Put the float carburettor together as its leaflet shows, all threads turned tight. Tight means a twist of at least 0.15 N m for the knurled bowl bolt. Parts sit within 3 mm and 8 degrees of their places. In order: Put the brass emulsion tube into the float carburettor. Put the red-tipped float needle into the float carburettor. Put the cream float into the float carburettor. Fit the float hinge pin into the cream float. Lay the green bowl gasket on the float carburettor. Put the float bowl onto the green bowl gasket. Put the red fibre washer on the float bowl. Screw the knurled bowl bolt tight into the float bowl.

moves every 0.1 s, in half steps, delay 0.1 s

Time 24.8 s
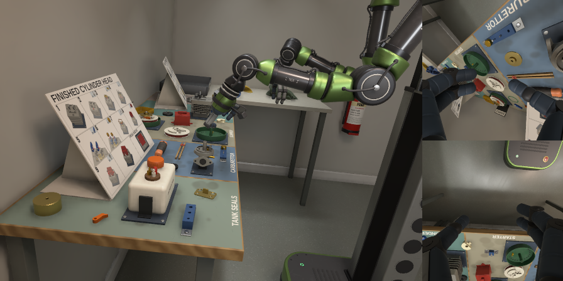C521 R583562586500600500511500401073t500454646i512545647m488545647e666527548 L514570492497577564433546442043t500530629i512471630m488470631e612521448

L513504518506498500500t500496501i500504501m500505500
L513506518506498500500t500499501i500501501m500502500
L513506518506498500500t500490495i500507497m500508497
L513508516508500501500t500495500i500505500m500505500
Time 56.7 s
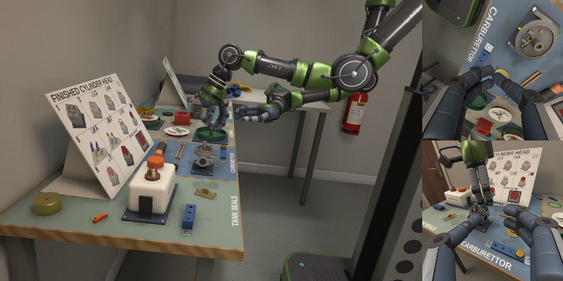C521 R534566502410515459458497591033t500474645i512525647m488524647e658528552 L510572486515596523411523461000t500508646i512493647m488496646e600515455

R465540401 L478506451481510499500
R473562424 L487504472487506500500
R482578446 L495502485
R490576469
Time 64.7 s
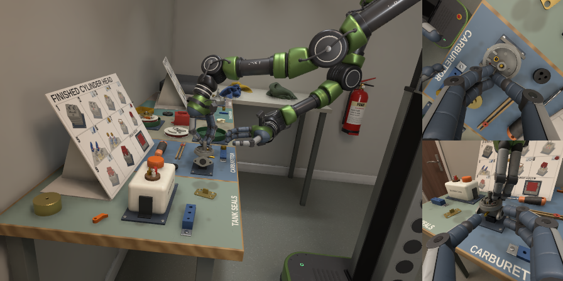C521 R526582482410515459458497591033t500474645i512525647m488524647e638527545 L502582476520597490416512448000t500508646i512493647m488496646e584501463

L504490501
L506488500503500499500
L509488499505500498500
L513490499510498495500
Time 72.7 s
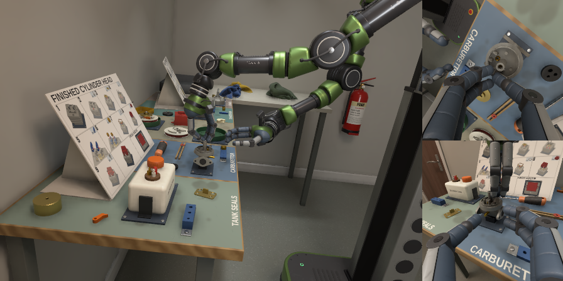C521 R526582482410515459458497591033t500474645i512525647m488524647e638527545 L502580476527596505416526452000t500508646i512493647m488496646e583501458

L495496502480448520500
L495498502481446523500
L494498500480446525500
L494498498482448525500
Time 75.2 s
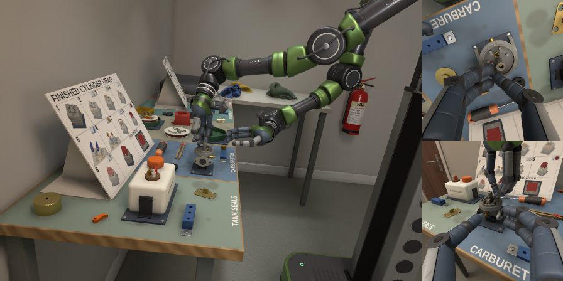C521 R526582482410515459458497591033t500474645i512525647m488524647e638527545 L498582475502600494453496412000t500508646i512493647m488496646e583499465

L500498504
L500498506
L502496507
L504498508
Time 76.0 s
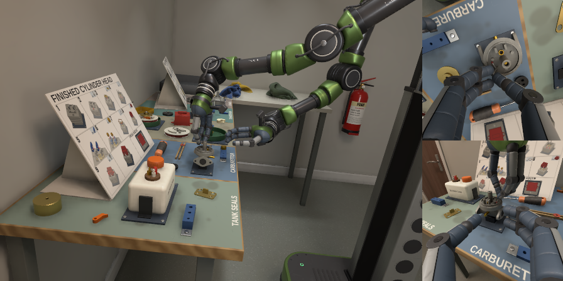C521 R526582482410515459458497591033t500474645i512525647m488524647e638527545 L498582477502600494453496412000t500508646i512493647m488496646e581497466

hold
hold
hold
hold
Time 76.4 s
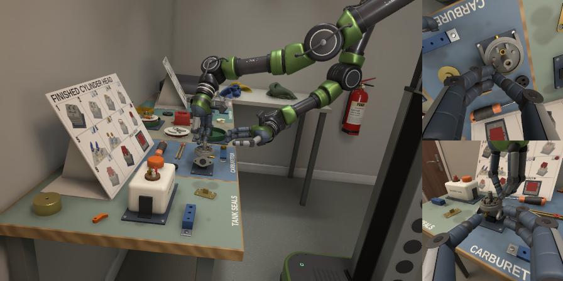C521 R526582482410515459458497591033t500474645i512525647m488524647e638527545 L498582477502600494453496412000t500508646i512493647m488496646e581497466

hold
L503496499
L503494499
L503490499
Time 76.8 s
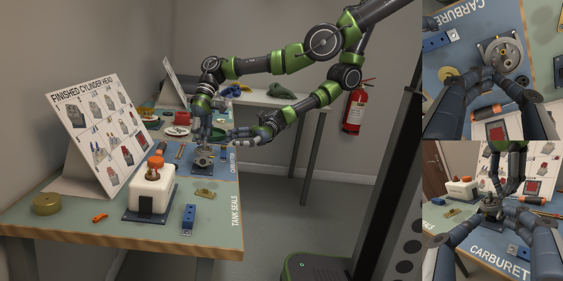C521 R526582482410515459458497591033t500474645i512525647m488524647e638527545 L498582477502600494453496412000t500508646i512493647m488496646e581497466

L503488499503500499500
L505488498508500496500
L506488496515502493500
L507490494528502487500
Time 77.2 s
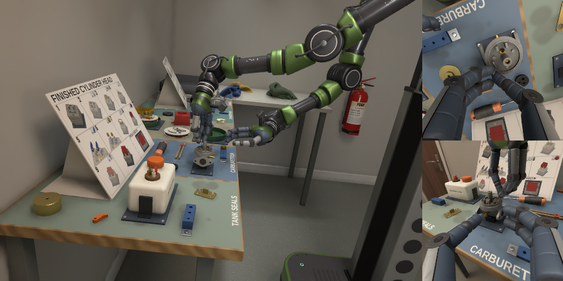C521 R526582482410515459458497591033t500474645i512525647m488524647e638527545 L498581477503600496453497412000t500508646i512493647m488496646e582498466

L507492494541504483500
L507494494549506482500
L509496493551506485500
L509498493545506489500
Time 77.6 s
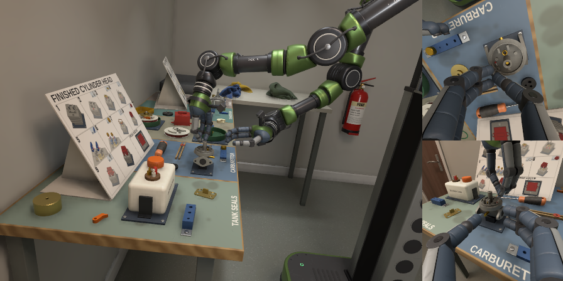C521 R526582482410515459458497591033t500474645i512525647m488524647e638527545 L499580477511599513452516414000t500508646i512493647m488496646e582500461

L508498495534504494500
L505498498522502498500
hold
hold
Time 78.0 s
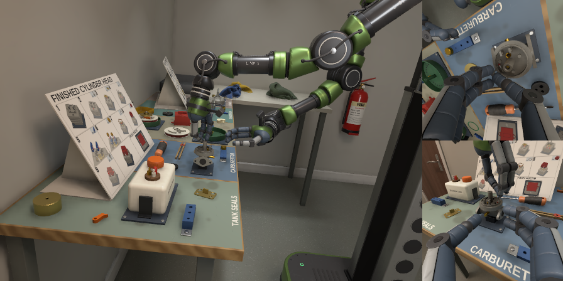C521 R526582482410515459458497591033t500474645i512525647m488524647e638527545 L500580476516593532452536420000t500508646i512493647m488496646e582502455

hold
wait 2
L504500500
hold
L504502500
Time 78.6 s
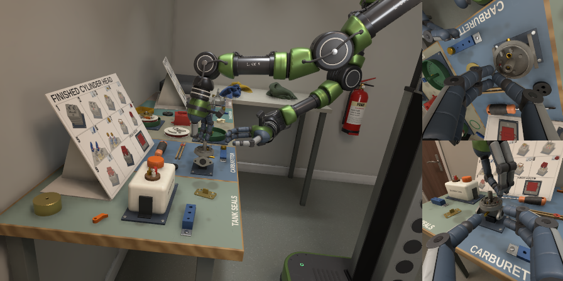C521 R526582482410515459458497591033t500474645i512525647m488524647e638527545 L500580477516593534452538421000t500508646i512493647m488496646e583502454

L503504499
L503506499
hold
L503502499500502500500
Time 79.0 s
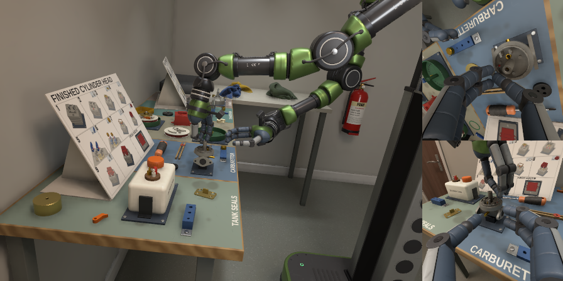C521 R526582482410515459458497591033t500474645i512525647m488524647e638527545 L500581476516593534452538421000t500508646i512493647m488496646e582502454

L503500499496504500500
L504500500491506501500
L505500504486508503500
L504498506482510504500
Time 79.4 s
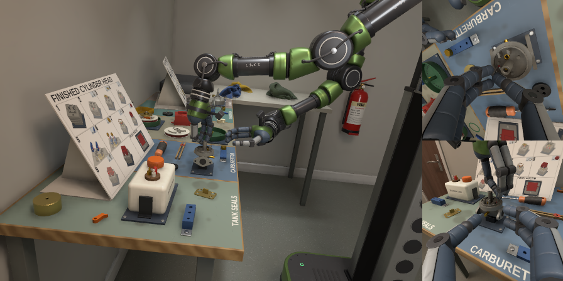C521 R526582482410515459458497591033t500474645i512525647m488524647e638527545 L500581476516593532450536421000t500508646i512493647m488496646e582502455

L504498506478512502500
L504498508478514502500
L504498508478514502500
L505500508477514504500
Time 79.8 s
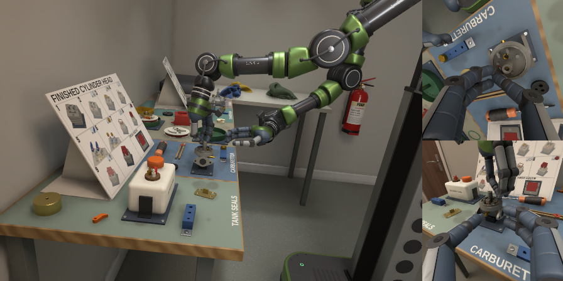C521 R526582482410515459458497591033t500474645i512525647m488524647e638527545 L500582477517596520445526421000t500508646i512493647m488496646e582501458

L505500508475514503500
L506500507475514503500
L506498507477514504500
L504498506480512503500
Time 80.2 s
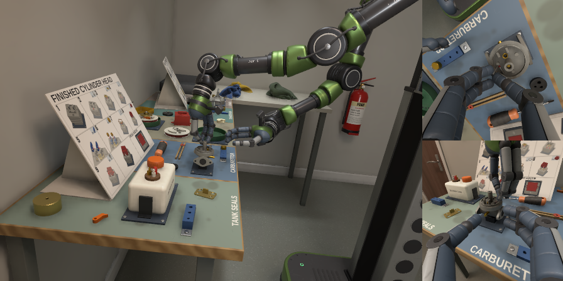C521 R526582482410515459458497591033t500474645i512525647m488524647e638527545 L501582478516598507438515423000t500508646i512493647m488496646e582499462

L504498506482510502500
L503498503487506501500
L504498501491504501500
hold
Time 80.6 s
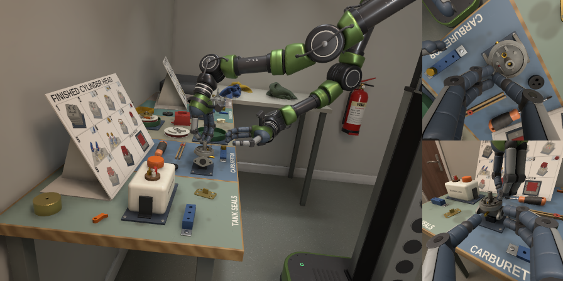C521 R526582482410515459458497591033t500474645i512525647m488524647e638527545 L501582478515599497434508425000t500508646i512493647m488496646e581498465

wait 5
L503498499
hold
L503498497
hold
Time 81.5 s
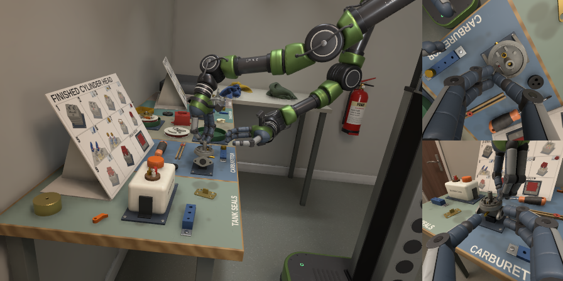C521 R526582482410515459458497591033t500474645i512525647m488524647e638527545 L501582478515599495434507425000t500508646i512493647m488496646e581497465

L502498494
hold
L502498494
L501498496
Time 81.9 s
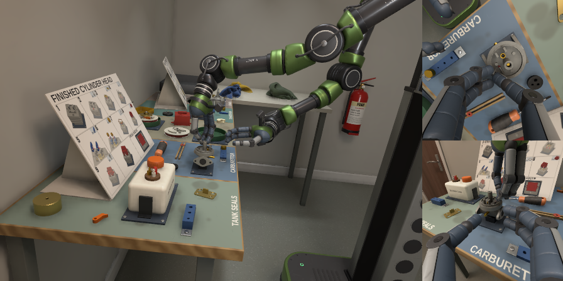C521 R526582482410515459458497591033t500474645i512525647m488524647e638527545 L501582478515599495434507425000t500508646i512493647m488496646e581498465

hold
hold
hold
hold
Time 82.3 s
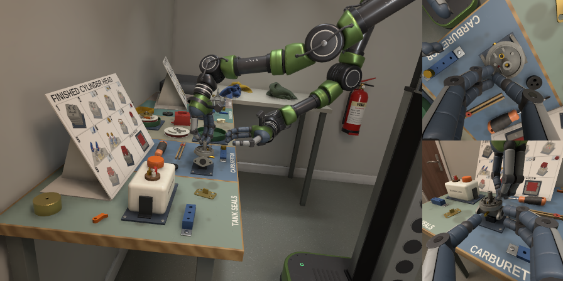C521 R526582482410515459458497591033t500474645i512525647m488524647e638527545 L501582477515599495434507425000t500508646i512493647m488496646e581497465

hold
L504496500
hold
L507496498
hold
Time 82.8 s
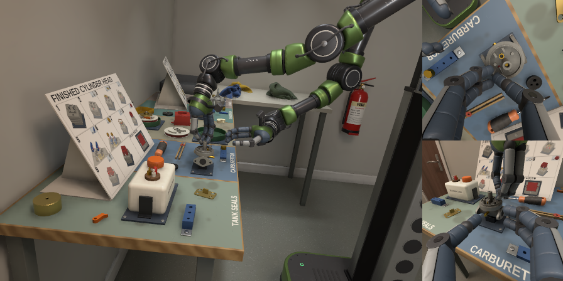C521 R526582482410515459458497591033t500474645i512525647m488524647e638527545 L501582477515599495434507425000t500508646i512493647m488496646e581498465

L506498496
L504498495
hold
L501498496
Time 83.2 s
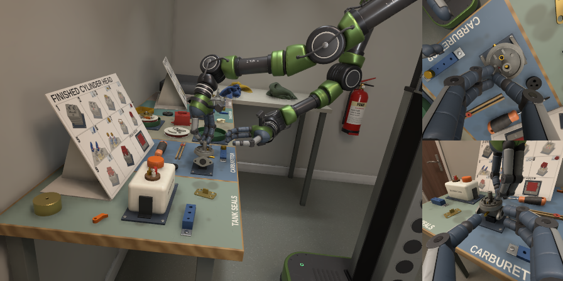C521 R526582482410515459458497591033t500474645i512525647m488524647e638527545 L501582477515599495434507425000t500508646i512493647m488496646e582499465

hold
L501496498
hold
L501494503
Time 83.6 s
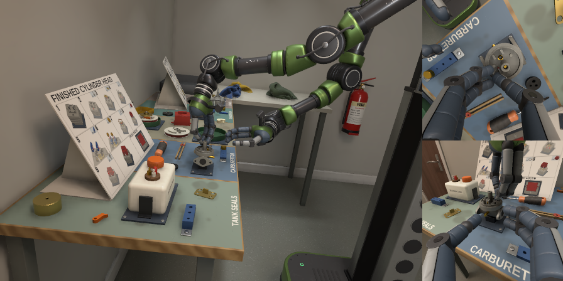C521 R526582482410515459458497591033t500474645i512525647m488524647e638527545 L501582477515599495434507425000t500508646i512493647m488496646e582498464

L502492505
L504488508
L504486508
L504488508
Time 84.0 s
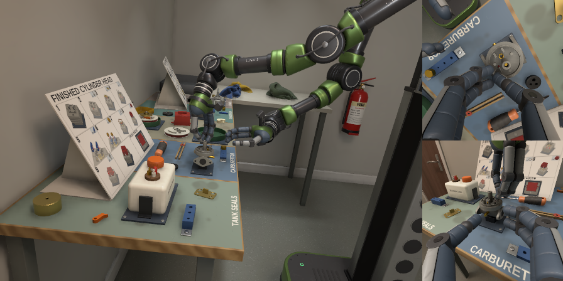C521 R526582482410515459458497591033t500474645i512525647m488524647e638527545 L501581477515599495434507425000t500508646i512493647m488496646e582498465

L502490505
hold
hold
hold
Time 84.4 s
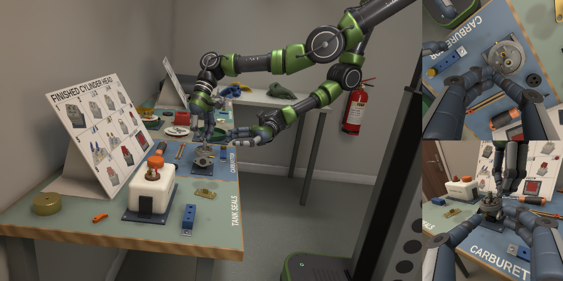C521 R526582482410515459458497591033t500474645i512525647m488524647e638527545 L501580478515599495434507425000t500508646i512493647m488496646e582498465

hold
R507494511 L507488505502500501500
R512490526 L511480511504502501500
R522482549 L524470528513504500500
R532474570 L534466545521508501500
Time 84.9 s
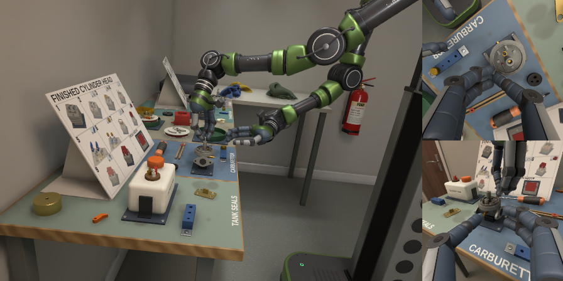C521 R527582484410515459458497591033t500474645i512525647m488524647e639527546 L501578479515599496433507426000t500508646i512493647m488496646e583499465

R541468590502500501500 L547472563530512500500
R544464600 L555480576535516503500
R546462605 L558490584542516503500
R544464604 L561498587544518504500
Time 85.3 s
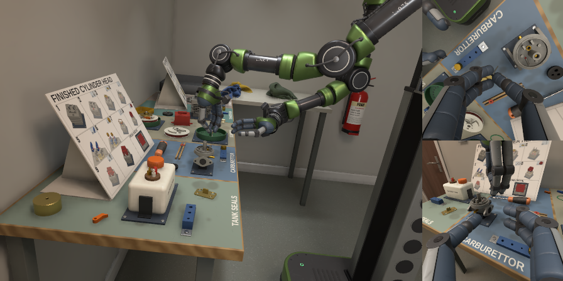C521 R532578496410515458457496590033t500474645i512525647m488524647e649528550 L506575487514599508430516430000t500508646i512493647m488496646e591507463

R544464600 L558508584545518504500
R541466595 L555522581545516506500
R535472577 L547544567541514505500
R527478559 L539564555535512504500
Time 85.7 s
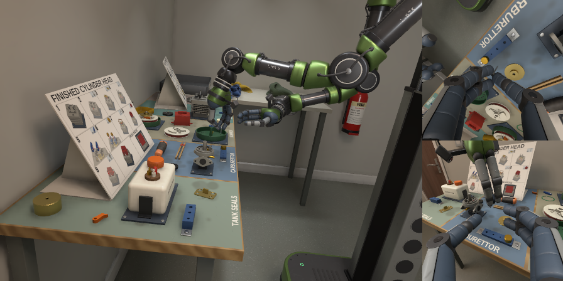C521 R539572513410515458457496590033t500474645i512525647m488524647e660528551 L516576503514594531423530444000t500508646i512493647m488496646e601514461

R516486536 L527580536
L516586521514504503500
L509578510
L506560502
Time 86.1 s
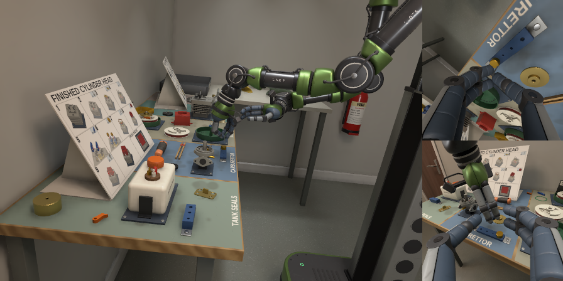C521 R542570519410515458457496590033t500474645i512525647m488524647e664528550 L520588509514590542420535451000t500508646i512493647m488496646e604516459

L504536500
hold
hold
hold
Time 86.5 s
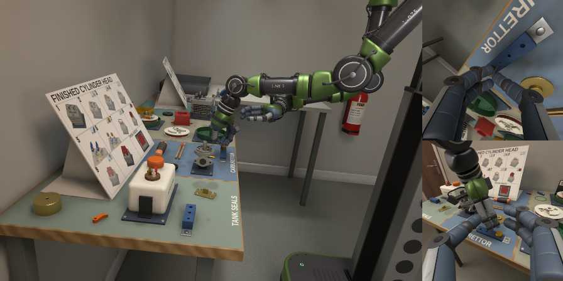C521 R541570519410515459458496590033t500474645i512525647m488524647e664528550 L520594509514589543420535452000t500508646i512493647m488496646e604516460

hold
L501500498
L501502498
L501504498
L501506498
L501506496
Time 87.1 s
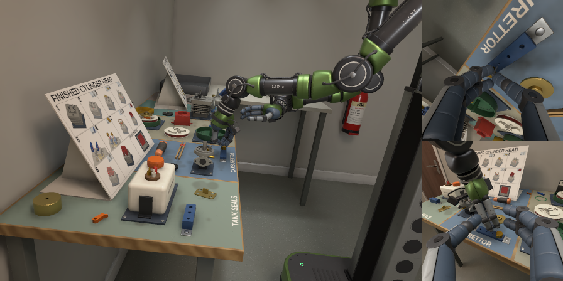C521 R542570519410515459458496590033t500474645i512525647m488524647e664528550 L520595509513589543420535452000t500508646i512493647m488496646e604516460

L501506496
L501504496
hold
L501502498
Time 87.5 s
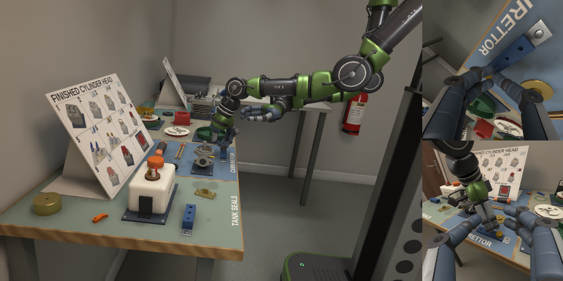C521 R542570519410515459458496590033t500474645i512525647m488524647e664528550 L520596508513589543420535452000t500508646i512493647m488496646e603516460

hold
hold
L503498499
hold
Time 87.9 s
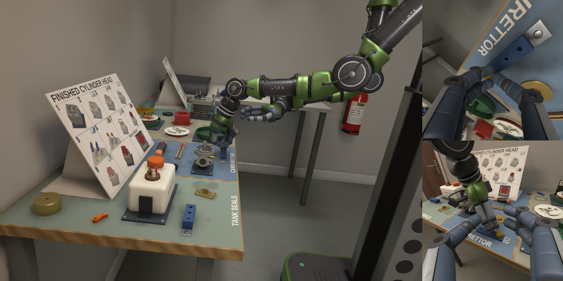C521 R542570519410515459458496590033t500474645i512525647m488524647e664528550 L520596508513589543420535452000t500508646i512493647m488496646e603515460

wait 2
L502498501
hold
L503500503
hold
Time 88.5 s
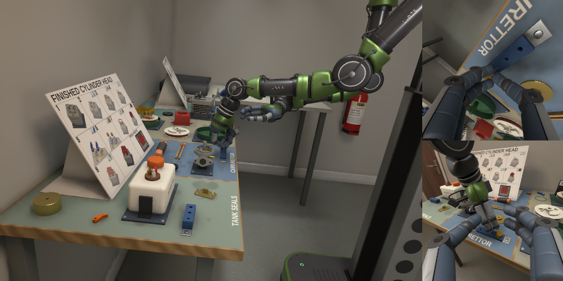C521 R542570519410515459458496590033t500474645i512525647m488524647e664528550 L520596508513589543420535452000t500508646i512493647m488496646e603516460

hold
L502500501
L502502501
hold
L502502501
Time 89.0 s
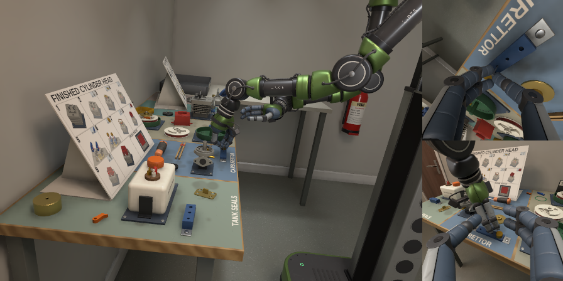C521 R542570519410515459458496590033t500474645i512525647m488524647e664528550 L520597509513589543420535452000t500508646i512493647m488496646e603515460

hold
L503500499
L503500499
hold
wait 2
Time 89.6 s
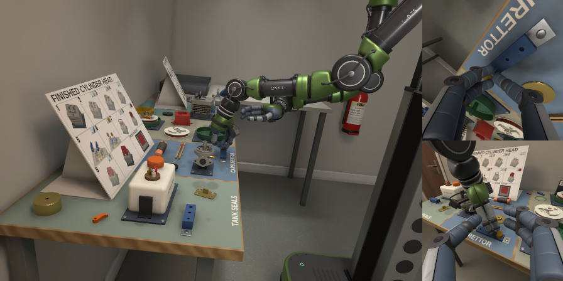C521 R542570519410515459458496590033t500474645i512525647m488524647e664528550 L520597509513589543420535452000t500508646i512493647m488496646e603515460

L501500498
hold
L501502498
L503502499
L503504499
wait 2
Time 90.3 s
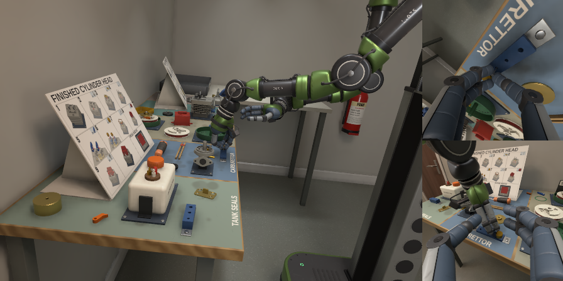C521 R542570519410515459458496590033t500474645i512525647m488524647e664528550 L520598509513589543420535452000t500508646i512493647m488496646e602515460

hold
hold
Lt500499499i500502499
Lt500500499i500501500
Lt500502500i500498500m500498500
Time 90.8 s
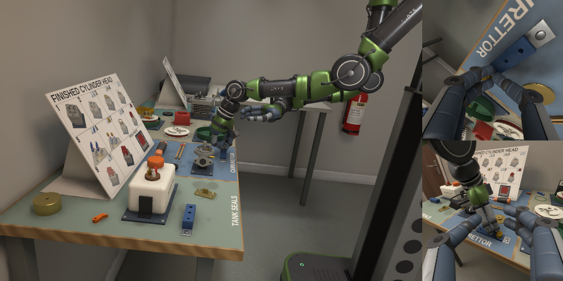C521 R542570519410515459458496590033t500474645i512525647m488524647e664528550 L520598509513589543420535452000t500508646i512493647m488496646e602515460

Lt500503500i500497500m500497500
Lt500504500i500496499m500495500
Lt500505500i500494499m500494500
Li500496500m500494501
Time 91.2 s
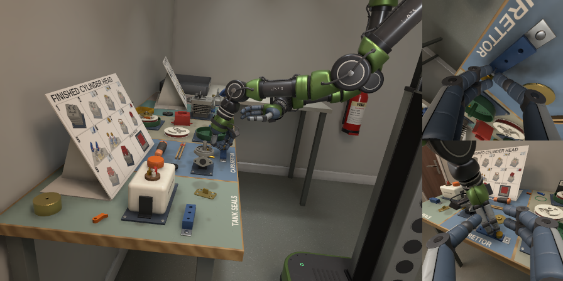C521 R542570519410515459458496590033t500474645i512525647m488524647e664528550 L520598509513589543420535452002t500511645i512490647m488493646e602515460

hold
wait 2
Lt500502500i500498500m500497500
L502494501
L502488501t500504500i500496499m500496500
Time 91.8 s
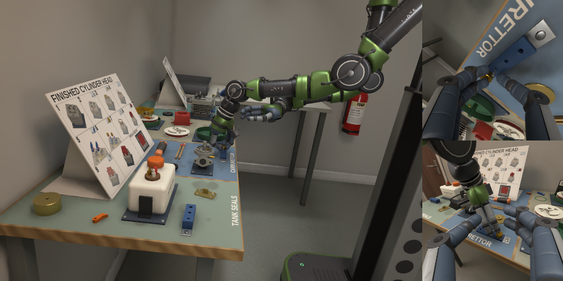C521 R542570519410515459458496590033t500474645i512525647m488524647e664528550 L520598509513589543420535452011t500515646i512486647m488487646e602515460

L503478499m500497500
L503466499t500504500i500495500m500495500
L501454496498498499500t500503500
L496444492494492498500t500505500i500495500m500495500
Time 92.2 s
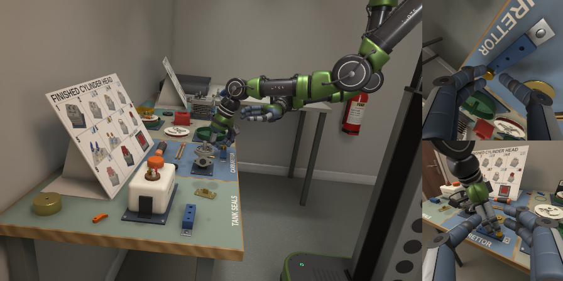C521 R542570519410515459458496590033t500474645i512525647m488524647e664528550 L520596509513589543420535452019t500519646i512482646m488483646e603516460

L493442485486482497500
L489444479479470494500t500505500i500495500m500495500
L485450471471460493500
L480454467464452493500t500505500i500495500m500495500
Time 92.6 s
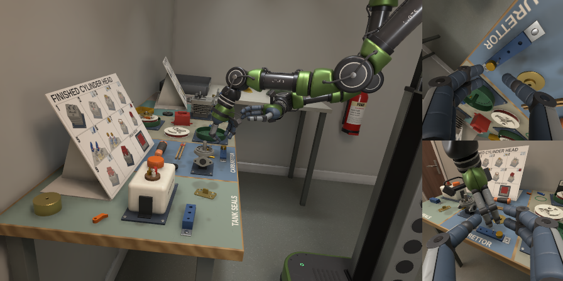C521 R542570519410515459458496590033t500474645i512525647m488524647e664528550 L520589508512591540423534446028t500523646i512478646m488478646e604516460

L477456464462448494500t500503500
L477458464463446497500t500505500i500495500m500495500
L478458462462446499500t500503500
L480458463466446500500t500503500i500496500m500496500
